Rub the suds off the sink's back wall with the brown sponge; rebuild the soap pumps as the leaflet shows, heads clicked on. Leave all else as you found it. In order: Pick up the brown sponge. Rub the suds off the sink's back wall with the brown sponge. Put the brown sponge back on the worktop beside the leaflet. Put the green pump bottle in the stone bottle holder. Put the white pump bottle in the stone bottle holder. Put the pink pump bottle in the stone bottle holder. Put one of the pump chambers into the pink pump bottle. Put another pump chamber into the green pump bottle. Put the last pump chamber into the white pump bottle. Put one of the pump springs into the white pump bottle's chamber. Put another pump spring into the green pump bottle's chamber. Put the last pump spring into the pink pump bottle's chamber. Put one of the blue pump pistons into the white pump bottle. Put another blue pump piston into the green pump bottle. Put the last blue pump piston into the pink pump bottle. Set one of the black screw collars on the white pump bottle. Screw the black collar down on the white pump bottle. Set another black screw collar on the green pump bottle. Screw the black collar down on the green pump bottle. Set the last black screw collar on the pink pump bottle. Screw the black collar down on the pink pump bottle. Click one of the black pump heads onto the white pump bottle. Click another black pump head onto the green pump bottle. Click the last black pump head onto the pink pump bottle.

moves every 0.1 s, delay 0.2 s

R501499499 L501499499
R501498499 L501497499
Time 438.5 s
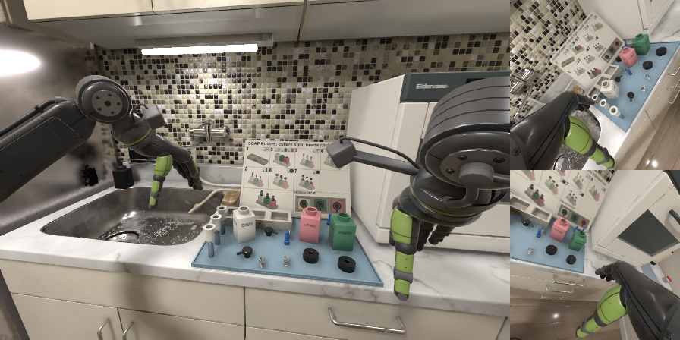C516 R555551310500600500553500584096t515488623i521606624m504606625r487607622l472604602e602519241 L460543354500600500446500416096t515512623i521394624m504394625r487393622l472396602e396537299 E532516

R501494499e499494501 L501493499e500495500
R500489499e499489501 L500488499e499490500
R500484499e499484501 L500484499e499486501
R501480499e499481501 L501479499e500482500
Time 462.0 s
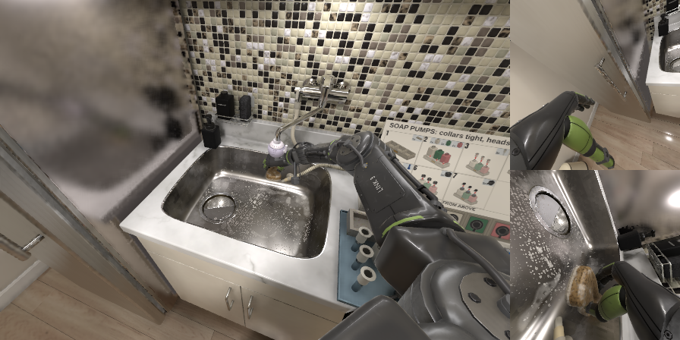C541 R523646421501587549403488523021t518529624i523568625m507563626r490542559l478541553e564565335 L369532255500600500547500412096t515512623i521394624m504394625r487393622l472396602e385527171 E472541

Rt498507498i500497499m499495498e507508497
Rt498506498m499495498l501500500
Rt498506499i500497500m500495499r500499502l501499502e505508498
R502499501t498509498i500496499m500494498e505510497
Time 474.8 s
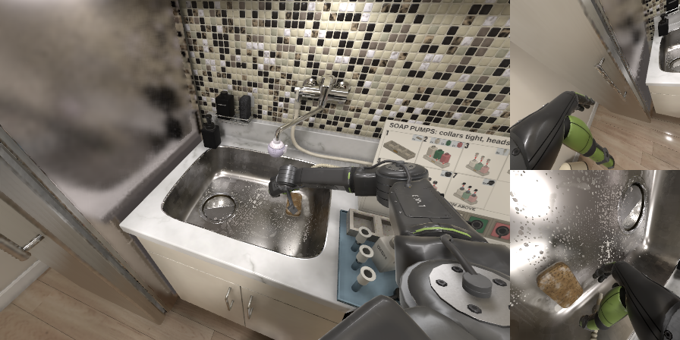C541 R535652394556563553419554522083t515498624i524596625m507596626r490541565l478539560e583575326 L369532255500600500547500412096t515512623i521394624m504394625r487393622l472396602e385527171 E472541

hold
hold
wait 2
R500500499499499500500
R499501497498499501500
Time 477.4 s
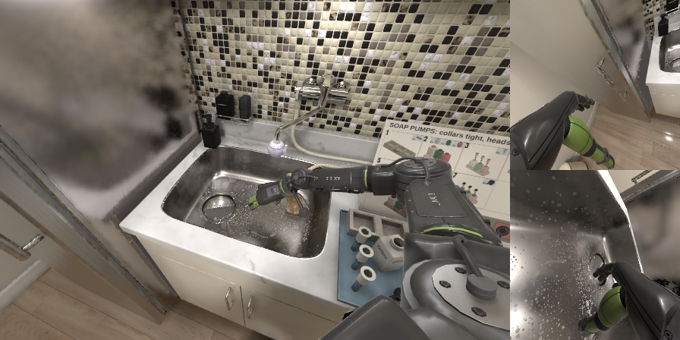C541 R510652379485589544402492484084t515497624i524596625m507596626r490540566l478539560e590571322 L369532255500600500547500412096t515512623i521394624m504394625r487393622l472396602e385527171 E472541

R509492516506510506500e505499497
R513494517505511504500e505498497
R517496516504512502500e505498497
R520499515504512500500e505498497
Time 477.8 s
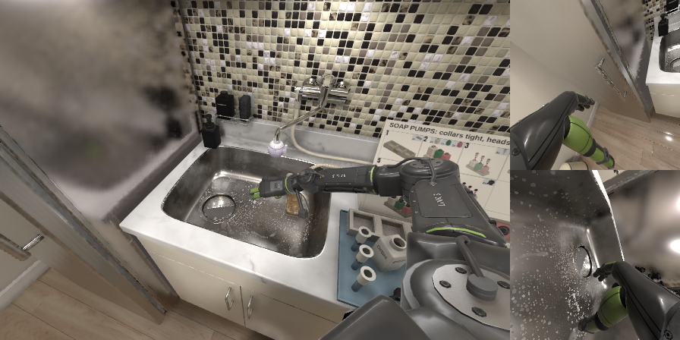C541 R514648387485583553401483498084t515497624i524596625m507596626r490540566l478539560e593570321 L369532255500600500547500412096t515512623i521394624m504394625r487393622l472396602e385527171 E472541

R523502513503512498500
R524504510501511496500
R524504507500511496500
R523505505499510495500e504500497
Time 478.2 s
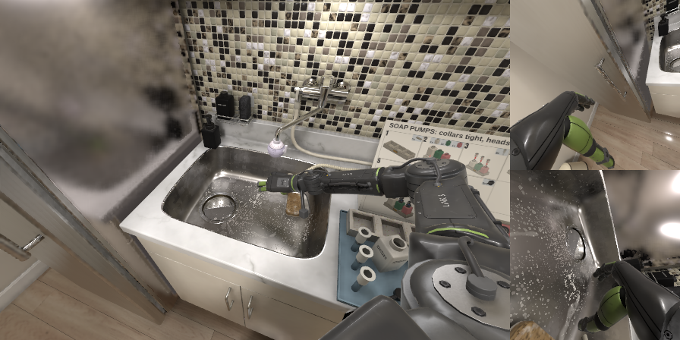C541 R523649392495582558402485513084t515497624i524596625m507596626r490540566l478539560e595569320 L369532255500600500547500412096t515512623i521394624m504394625r487393622l472396602e385527171 E472541

R523507502498508494500e504500497
R524508500497508494500e504498498
R521507499497507494500e503499498
R517506497497506495500
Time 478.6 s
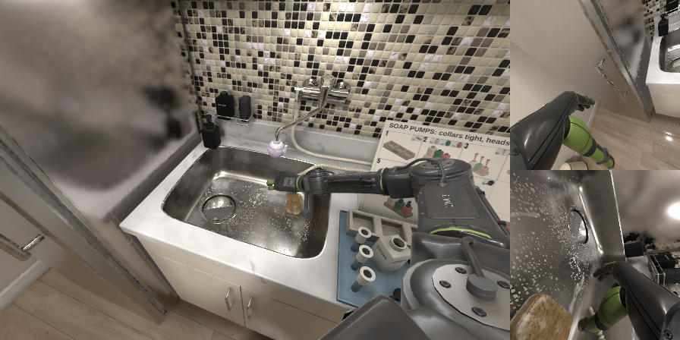C541 R534653394510583555404494527084t515497624i524596625m507596626r490540566l478539560e596568319 L369532255500600500547500412096t515512623i521394624m504394625r487393622l472396602e385527171 E472541

R514506496497504496500
R512505496497503497500
R510503497498503497500e502499499
R507502497498502498500e502502498
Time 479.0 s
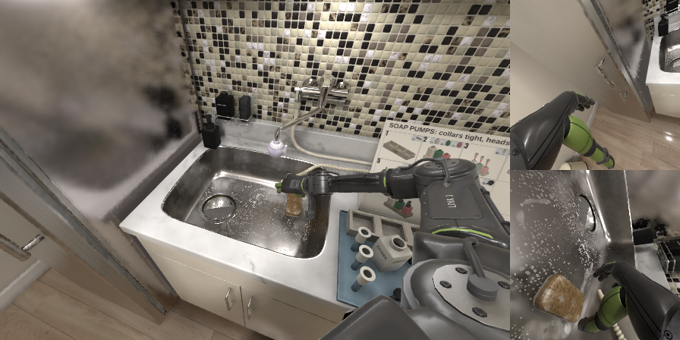C541 R541656393520584550406502535084t515497624i524596625m507596626r490540566l478539560e597567319 L369532255500600500547500412096t515512623i521394624m504394625r487393622l472396602e385527171 E472541

R504501497499501499500
hold
R501500499
R500499500500500500500
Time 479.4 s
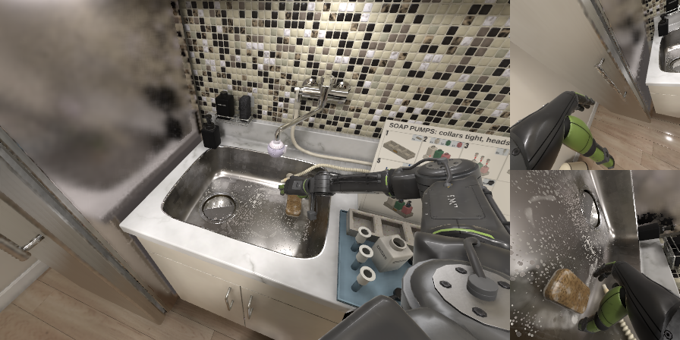C541 R544657392524585548407505537084t515497624i524596625m507596626r490540566l478539560e598568318 L369532255500600500547500412096t515512623i521394624m504394625r487393622l472396602e385527171 E472541

hold
Rt500502500i500498500m500498500
R501504500500499500500t500506501i500497501
R502512502499497501500t500502500i500498500
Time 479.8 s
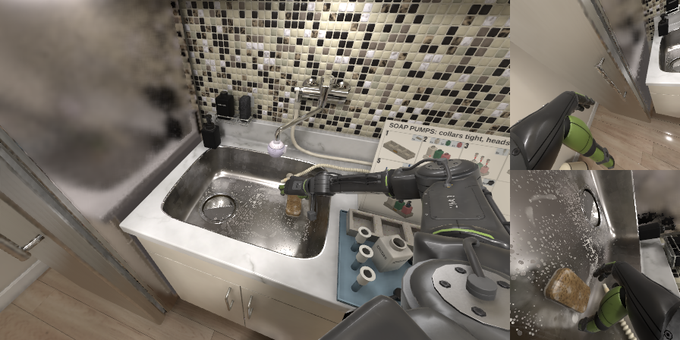C541 R544657392524585548407505537083t515498624i524596625m507596626r490540566l478539560e597568318 L369532255500600500547500412096t515512623i521394624m504394625r487393622l472396602e385527171 E472541

R502518502499496501500
R501521503500496502500
R502521501t500499500
R501517500500499500500
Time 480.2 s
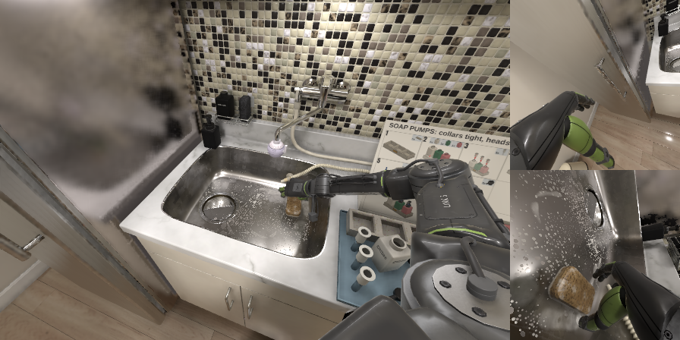C541 R544663393521585548406504533079t515500624i524594625m506594626r490540566l478539560e594571320 L369532255500600500547500412096t515512623i521394624m504394625r487393622l472396602e385527171 E472541

R501510499
hold
hold
Rt500503500i501497500m500498500
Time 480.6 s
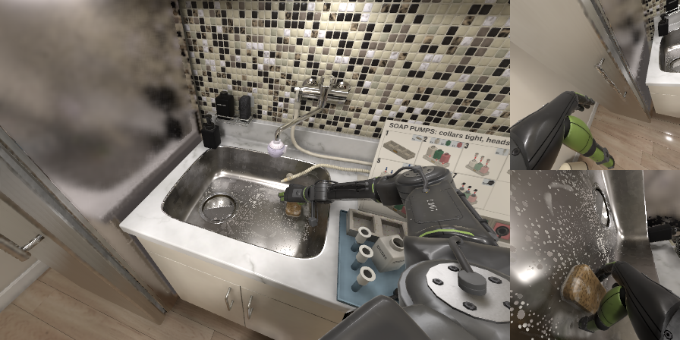C541 R545670394519586548405503532080t515499624i523594625m506594626r490540566l478539560e592575320 L369532255500600500547500412096t515512623i521394624m504394625r487393622l472396602e385527172 E472541

Rt500512500i501487500m500488500
Rt500512500i501487500
Rt500512500i501486501m500488500
Rt500511500i501487500m500488499
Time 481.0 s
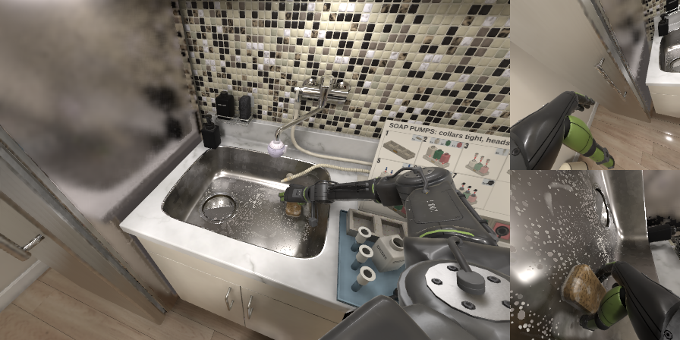C541 R544669394519586548405503532061t515509624i523585625m506585626r490540566l478539560e592575320 L369532255500600500547500412096t515512623i521394624m504394625r487393622l472396602e385527172 E472541

Rt500511500i500488500m500487499
Rt500510500i500488500m500487500
Rt500497500i500488500m500488500
Rt500504499i500497499m500497498
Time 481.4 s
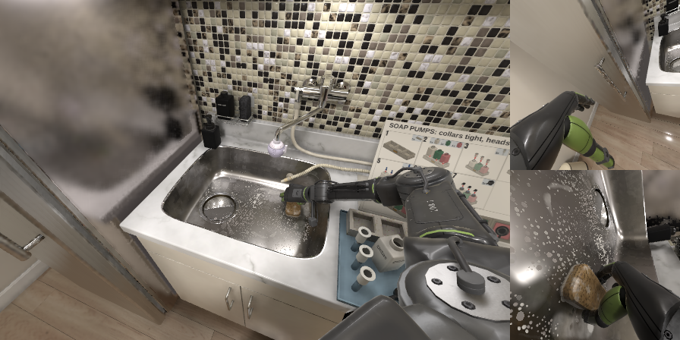C541 R544669394519586548405503531046t515514625i523575626m507574627r490540566l478539560e592575320 L369532255500600500547500412096t515512623i521394624m504394625r487393622l472396602e385527172 E472541

Rt501515498i500494499m499494497r500500497l501501498
Rt501526496i500492498m499491496
R501496499t501524496i500490498r500500497l501500497
R501488499t501520496i500489498m500489497r500500497l501500498
